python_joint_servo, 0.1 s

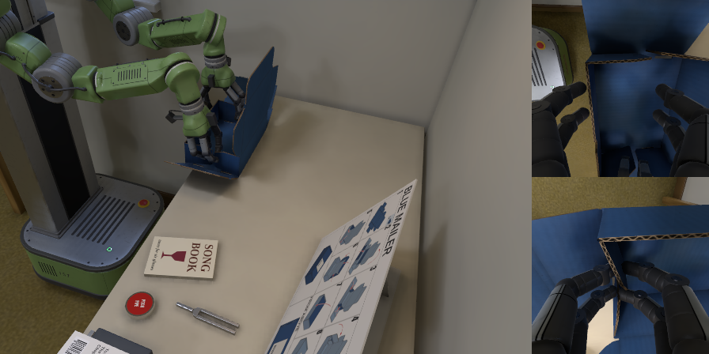R joints -12 -10 50 66 35 -109 -42, 549 -99 43, 27 6 -96, 1 100 6, 0, tips 18 -5 144, 18 8 142, -18 4 141, -18 -11 147. L joints -17 -6 48 70 47 -132 -117, 516 73 72, 13 -1 -99, 99 -2 13, 82, tips 18 50 147, 18 -49 146, -18 -49 147, -18 52 147. Torso joints 682. Base. Camera 922 -951 802, -18 72 -67, 95 30 6
right.servo_j([-0.208, -0.180, 0.879, 1.147, 0.613, -1.905, -0.733])
right.gripper.move(0.000)
right.move_thumb(0.018, -0.005, 0.144)
right.move_index(0.018, 0.008, 0.142)
right.move_middle(-0.018, 0.004, 0.141)
right.move_ring(-0.018, -0.011, 0.147)
left.servo_j([-0.295, -0.096, 0.831, 1.221, 0.813, -2.305, -2.037])
left.gripper.move(0.082)
left.move_thumb(0.018, 0.050, 0.147)
left.move_index(0.018, -0.049, 0.146)
left.move_middle(-0.018, -0.049, 0.147)
left.move_ring(-0.018, 0.052, 0.147)
torso.move(0.682)
base.move(0.000, 0.000, 0.000)

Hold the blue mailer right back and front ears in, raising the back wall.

right.servo_j([-0.209, -0.181, 0.870, 1.147, 0.607, -1.888, -0.739])
right.move_thumb(0.018, 0.007, 0.138)
right.move_index(0.018, -0.004, 0.137)
right.move_middle(-0.018, -0.009, 0.134)
right.move_ring(-0.018, 0.004, 0.141)
left.servo_j([-0.254, -0.199, 0.974, 1.288, 0.886, -2.416, -1.925])
left.gripper.move(0.084)
left.move_index(0.018, -0.050, 0.146)
left.move_middle(-0.018, -0.050, 0.147)
left.move_ring(-0.018, 0.050, 0.147)
